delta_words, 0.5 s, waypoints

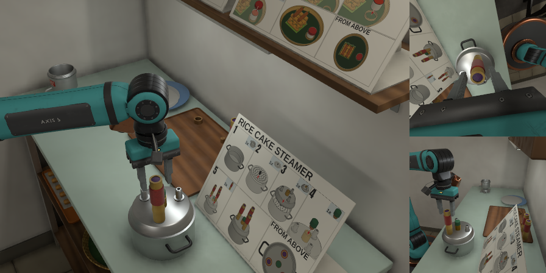R -120 723 821, 0 100 0, -90 0 -43, 50. Camera 968, -1 59 81, 100 1 0

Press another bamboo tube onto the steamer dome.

R right 4 up 50 away 22 tipaway 0
